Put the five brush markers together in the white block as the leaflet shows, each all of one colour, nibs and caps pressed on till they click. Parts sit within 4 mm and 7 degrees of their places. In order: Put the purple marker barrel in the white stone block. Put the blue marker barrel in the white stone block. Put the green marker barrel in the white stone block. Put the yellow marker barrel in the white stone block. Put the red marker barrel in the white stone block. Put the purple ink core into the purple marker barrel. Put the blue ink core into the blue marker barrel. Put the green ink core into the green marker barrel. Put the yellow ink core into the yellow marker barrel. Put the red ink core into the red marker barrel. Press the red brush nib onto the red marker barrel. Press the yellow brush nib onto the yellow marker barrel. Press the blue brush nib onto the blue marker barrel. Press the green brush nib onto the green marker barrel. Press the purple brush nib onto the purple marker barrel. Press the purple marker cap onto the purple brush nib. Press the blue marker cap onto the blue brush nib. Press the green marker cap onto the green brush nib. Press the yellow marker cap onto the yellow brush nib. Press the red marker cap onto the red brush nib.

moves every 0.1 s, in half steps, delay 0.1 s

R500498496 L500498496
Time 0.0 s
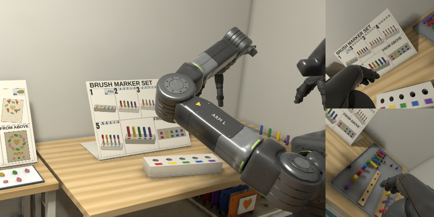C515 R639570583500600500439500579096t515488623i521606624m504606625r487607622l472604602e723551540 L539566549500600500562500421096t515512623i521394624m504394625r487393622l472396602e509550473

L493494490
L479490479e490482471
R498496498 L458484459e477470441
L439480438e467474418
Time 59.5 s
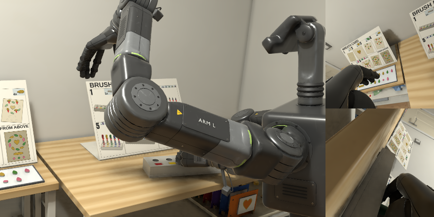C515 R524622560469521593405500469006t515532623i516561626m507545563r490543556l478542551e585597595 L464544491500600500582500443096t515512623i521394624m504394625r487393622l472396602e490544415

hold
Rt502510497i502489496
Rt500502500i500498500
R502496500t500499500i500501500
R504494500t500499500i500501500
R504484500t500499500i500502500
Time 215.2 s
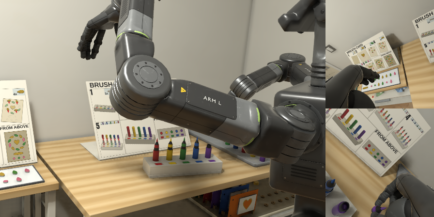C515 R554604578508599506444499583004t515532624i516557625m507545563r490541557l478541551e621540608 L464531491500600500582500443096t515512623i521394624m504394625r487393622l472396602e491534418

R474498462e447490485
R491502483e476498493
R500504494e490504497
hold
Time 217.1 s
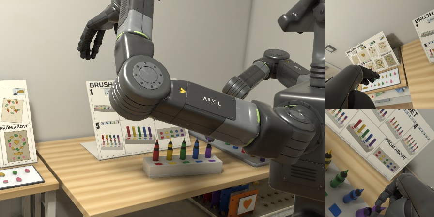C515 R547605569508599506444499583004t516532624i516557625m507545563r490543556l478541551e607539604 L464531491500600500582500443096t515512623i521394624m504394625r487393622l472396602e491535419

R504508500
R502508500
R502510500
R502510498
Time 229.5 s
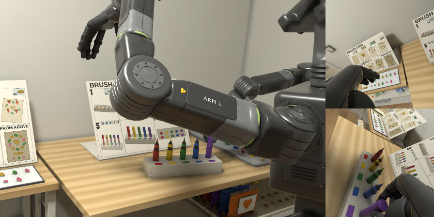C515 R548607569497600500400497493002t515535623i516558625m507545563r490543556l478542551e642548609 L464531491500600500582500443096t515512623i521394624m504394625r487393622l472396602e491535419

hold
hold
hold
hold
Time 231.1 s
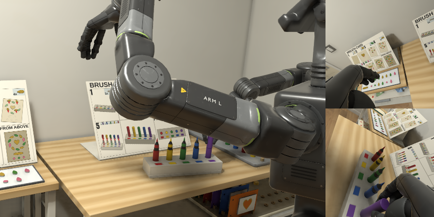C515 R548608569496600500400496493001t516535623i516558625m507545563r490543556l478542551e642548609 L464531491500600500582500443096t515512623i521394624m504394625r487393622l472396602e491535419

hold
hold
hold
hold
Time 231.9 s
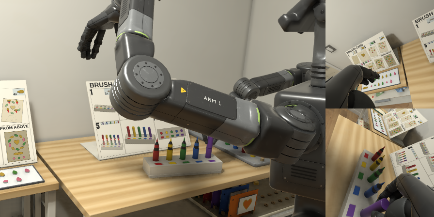C515 R548608569497600500400497493002t516535623i516558625m507545563r490543556l478542551e642548609 L464531491500600500582500443096t515512623i521394624m504394625r487393622l472396602e491535419

hold
Rt503515495i503483493
hold
hold
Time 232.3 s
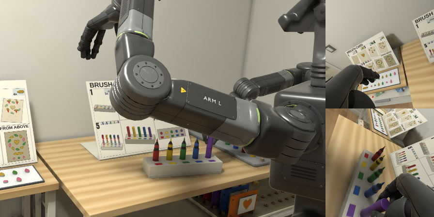C515 R548609569497600500400497493002t516535623i516558625m507545563r490543556l478542551e642548609 L464531491500600500582500443096t515512623i521394624m504394625r487393622l472396602e491535419

hold
hold
hold
Rt500516495
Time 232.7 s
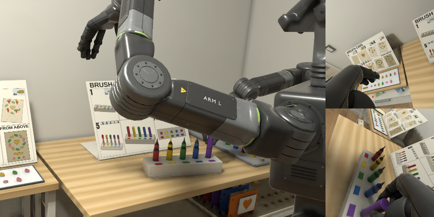C515 R548609569497600500400497493002t518535623i516558624m507545563r490543556l478542551e642548609 L464531491500600500582500443096t515512623i521394624m504394625r487393622l472396602e491535419

hold
hold
hold
hold
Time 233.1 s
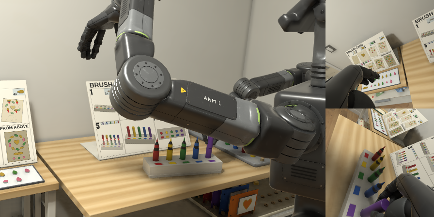C515 R548609569497600500400497493002t516535624i516558624m507545563r490543556l478542551e642548609 L464531491500600500582500443096t515512623i521394624m504394625r487393622l472396602e491535419

hold
hold
hold
hold
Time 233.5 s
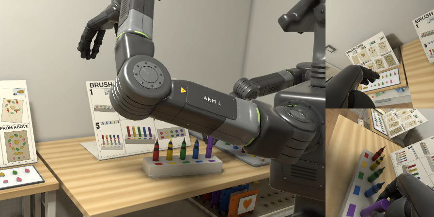C515 R548609569497600500400497493002t516535624i516558624m507545563r490543556l478542551e642548609 L464531491500600500582500443096t515512623i521394624m504394625r487393622l472396602e491535419

hold
hold
hold
hold
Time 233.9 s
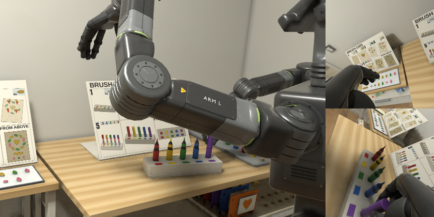C515 R548609569497600500400497493002t516534624i516558624m507545563r490543556l478542551e642548609 L464531491500600500582500443096t515512623i521394624m504394625r487393622l472396602e491535419

hold
hold
hold
hold
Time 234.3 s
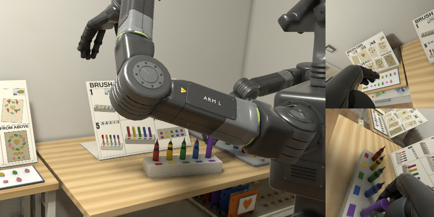C515 R548609569497600500400497493002t516534624i516558624m507545563r490543556l478542551e642548609 L464531491500600500582500443096t515512623i521394624m504394625r487393622l472396602e491535419

hold
hold
hold
hold
hold
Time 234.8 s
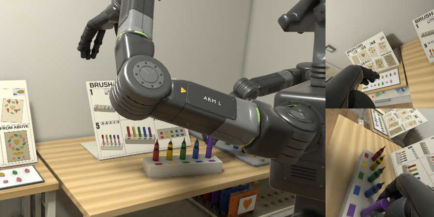C515 R548609569497600500400497493002t516534624i516558624m507545563r490543556l478542551e642548609 L464531491500600500582500443096t515512623i521394624m504394625r487393622l472396602e491535419

hold
Rt501518493i503482493
Rt502527488i505474488
Rt503528487i505473487
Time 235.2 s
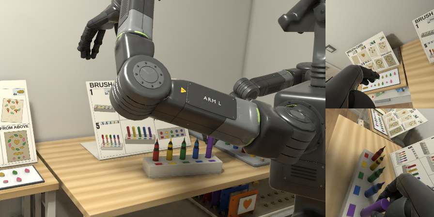C515 R548609569497600500400497493002t515535624i516558625m507545563r490543556l478542551e642548609 L464531491500600500582500443096t515512623i521394624m504394625r487393622l472396602e491535419

R502502498t504529487i506471486
R502508498
R502510500i506470485
R502514500i506470485
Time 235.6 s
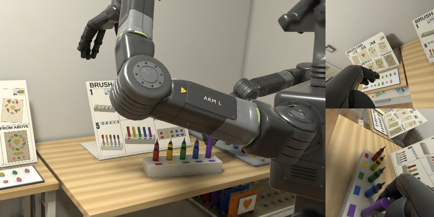C515 R548609569496600500400496493002t515535624i516559625m507545563r490543556l478542551e642548609 L464531491500600500582500443096t515512623i521394624m504394625r487393622l472396602e491534419

hold
hold
R504506500t504526490i505474488
R504500500t502512496i502488496
R502498500t500501500i500499500
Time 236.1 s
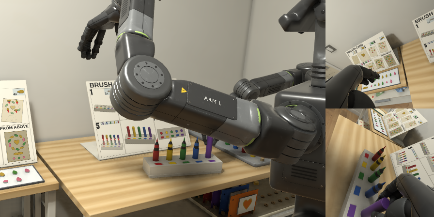C515 R548609568496600500400496493004t515533624i516560625m507545563r490543556l478542551e642549609 L465531491500600500582500443096t515512623i521394624m504394625r487393622l472396602e491535419

R502496500t500500499i500501500
R502488500t500500499
R502474500t501499499i500500499
R504454504t501497500i500502499
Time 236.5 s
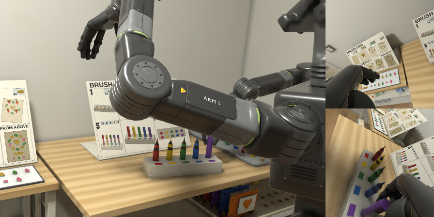C515 R548608569497600500400497493009t514530624i515563626m507545563r490543556l478542551e642548609 L464531491500600500582500443096t515512623i521394624m504394625r487393622l472396602e491535419

R511444513500498500500t501491500i500509499m500499505r500499502l500499501
R526456538500494500500t501490500i500512499m500500505r500498506l501498505
R542478563500488498500t500494500i500507500m500499507r500498504l500499504
R553502581500486498500m499499507r500498506l501498504
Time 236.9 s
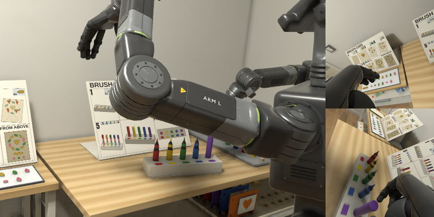C515 R551599572497600500400497491020t515523624i515570625m507545567r490542558l478540553e648547608 L464531491500600500582500443096t515512623i521394624m504394625r487393622l472396602e491534419

R557518589500486500500t500501501r500499505l501498503
R559526592500484498500i500499500r500499505l501499503
R559526592500484498500t500501500m500500501r500500502
R559526592502484498500r500500501
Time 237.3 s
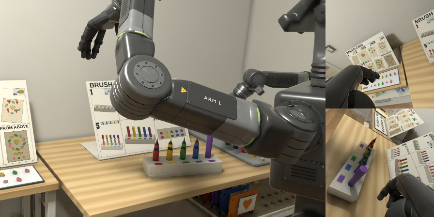C515 R562602591498600499402498481022t515521625i516573625m506543573r490540565l479538558e664553603 L465531491500600500582500443096t515512623i521394624m504394625r487393622l472396602e491535419

R561528592502484498500r500500501l500501501
R559528590502484498500
R557528589502484498500
R555534585502484498500
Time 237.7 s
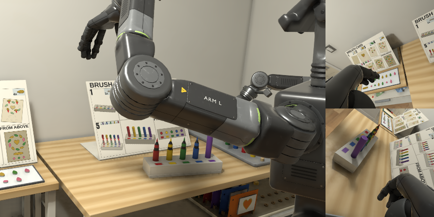C515 R575608610499600499405498470021t515522624i516573625m506543574r490540566l478539559e672557600 L465531491500600500582500443096t515512623i521394624m504394625r487393622l472396602e491535419

R550538575502484498500
R533536550502490498500
R516528527500494498500
R506516508
